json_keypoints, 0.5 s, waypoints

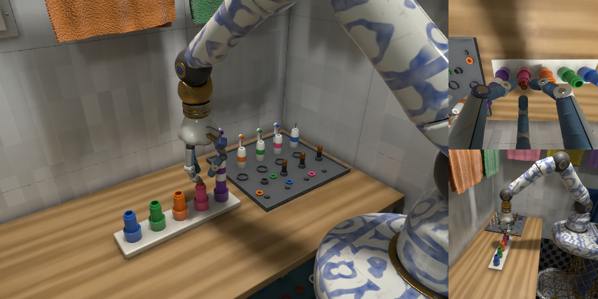R 530 154 126, -1 -1 -100, 50 87 -1, 26, tips 0 -21 147, 18 10 147, -18 11 147. Base. Camera -53 477 567, 72 -48 -50, -56 -83 -2
{"arm": {"points": [530.9, 154.3, 246.3, 518.2, 133.5, 126.6, 541.3, 173.7, 126.1], "thumb": [0.0, -21.3, 146.7], "index": [18.4, 10.3, 147.0], "middle": [-18.3, 10.5, 146.7]}, "base": [0.0, 0.0, 0.000]}

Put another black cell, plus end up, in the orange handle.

{"arm": {"points": [445.4, 120.9, 253.8, 432.2, 100.1, 134.0, 455.7, 140.7, 133.6], "thumb": [0.0, -21.7, 146.6], "index": [18.0, 10.2, 147.0], "middle": [-18.4, 10.3, 146.8]}}
